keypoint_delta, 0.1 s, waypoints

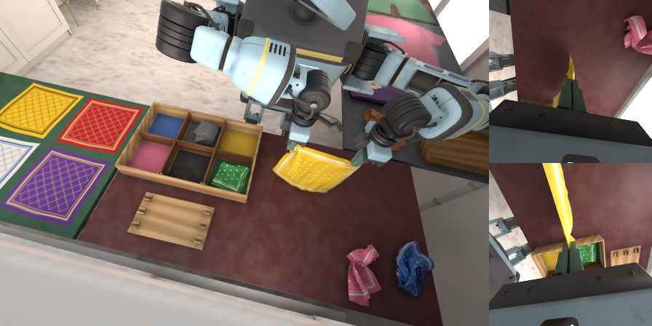R 189 535 387, 2 100 0, -23 1 -97, 2. L 386 540 342, -1 100 0, -21 0 -98, 1. Base. Camera 793, 7 86 51, 100 -9 0

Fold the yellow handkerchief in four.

R499515494498500494500500503 L499515495501499501499499492 B499500500
